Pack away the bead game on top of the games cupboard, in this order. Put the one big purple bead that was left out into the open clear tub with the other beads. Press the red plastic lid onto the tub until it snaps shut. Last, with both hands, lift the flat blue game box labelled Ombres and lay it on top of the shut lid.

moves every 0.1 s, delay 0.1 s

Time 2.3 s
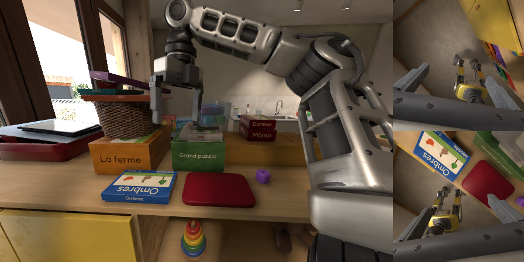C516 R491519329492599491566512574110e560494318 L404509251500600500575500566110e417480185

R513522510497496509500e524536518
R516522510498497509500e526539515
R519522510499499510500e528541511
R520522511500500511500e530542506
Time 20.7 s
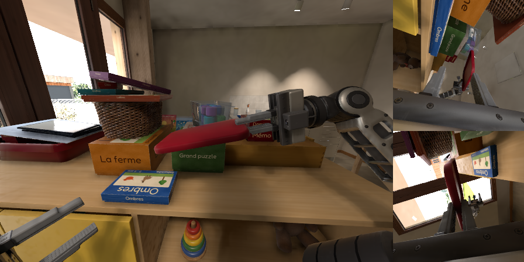C516 R524515324403522510522598497013e610558288 L446554297559489580482402499051e383538190

R502460520501509506500 L445510508499496506500e502482495
R502460520501510506500 L446510507499496506500
R502462520502510505500 L446510507499496506500
R502467521502510505500 L446510507500496506500
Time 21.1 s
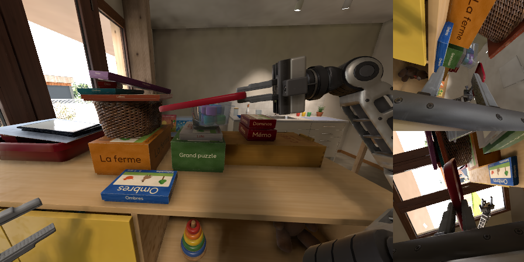C516 R525497333404515524514599495013e607550297 L422558300555495583491400500054e384531189

R501476524501512504500 L451512509500496506500
R499487525499517501500 L461517512500496505500
R497495526498521499500 L477520515499497503500
R495500527498523498500 L494521516
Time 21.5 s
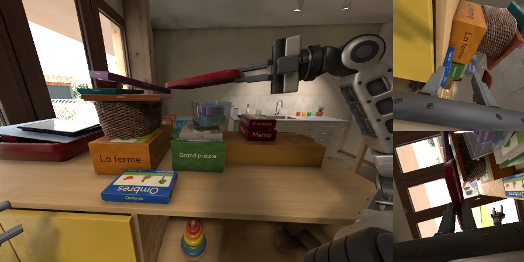C516 R525489343411512544510599493013e605544302 L403565304551499586499400500054e384533194

R495503529498523498500 L503516512
R495505531498523498500 L504508506
R494504532498522498500
R492503533498522498500
